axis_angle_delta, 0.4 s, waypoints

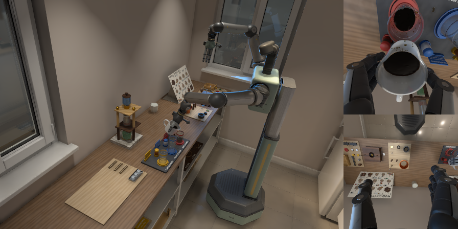R 525 -193 562, 0 0 -100, 0 100 0, 126, tips 0 -75 145, 23 74 147, 0 74 147, -23 74 147. L 627 320 137, 36 -2 -93, 4 100 0, 80, tips 0 51 145, 23 -42 146, 0 -47 147, -23 -40 147. Base. Camera 192 1832 1198, 24 -82 -52, -94 -33 9

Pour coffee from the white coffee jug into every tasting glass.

right position: 0.0 0.0 0.0
left position: 0.0 0.0 0.1; rotation: 0.19 -0.98 -0.04 0.1; gripper: 6.5; thumb: 0.0 -2.9 -0.3; index: 0.0 1.6 -0.2; middle: 0.0 1.7 -0.1; ring: 0.0 1.6 -0.2
base: 0.0 0.0 0.0
